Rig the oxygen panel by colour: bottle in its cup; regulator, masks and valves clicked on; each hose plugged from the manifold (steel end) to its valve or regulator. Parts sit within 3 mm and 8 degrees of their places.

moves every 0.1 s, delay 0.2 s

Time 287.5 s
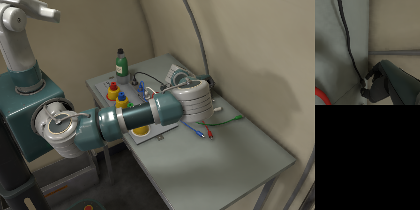C542 R555698473563573476536500593014t515526625i515567625m506544574r490540566l478540559e520625387

hold
hold
R499502500t501506500i500495500
R499503500
hold
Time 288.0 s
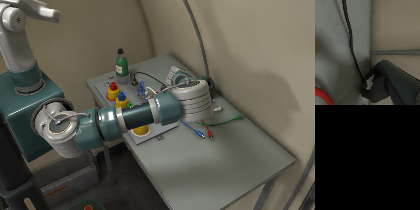C542 R556699473564573476535500593014t514526624i515567625m506544574r490540566l478540559e520625388

R499504499t502506500i501494500
Ri501493500
R499503499t501505500i501493500
R499504499t501506500i501491499
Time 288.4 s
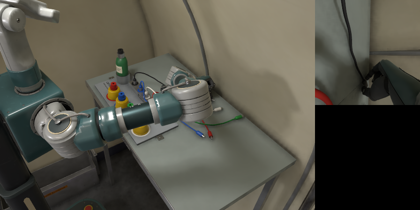C542 R556698473564573476535499594008t514532625i515564626m506544574r490540566l478540559e520625388

R499504498t501505500i502489499
R498501497t501505498i502489497
R498497497t503517493i504478491m500500497r500500498l501500498
R496491497t504527487i506469484r500500497
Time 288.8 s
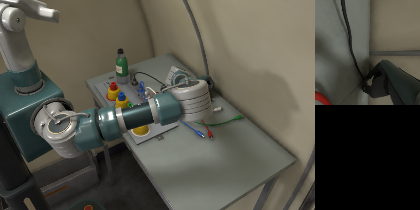C542 R556698474564573477535499594002t514536625i515562627m506544574r490540566l478540559e520625388

R494485496500500500500t504530487i506471486m500500497l501500497
R492481496t502522492i503480492m500500497r500500497
R493482496t502516495i502485495m500500497r500500497l501500498
R495488498m500500497l500500498
